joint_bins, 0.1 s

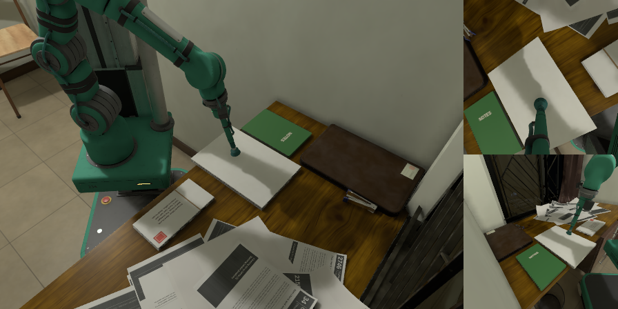R joints -75 -12 21 120 -10 43 -139, 164 419 66, 5 25 -97, 38 -90 -22, 40. Torso joints 381. Camera 873 355 833, -67 5 -74, 7 100 0

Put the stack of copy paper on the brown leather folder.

127 131 130 127 129 123 131 0 128
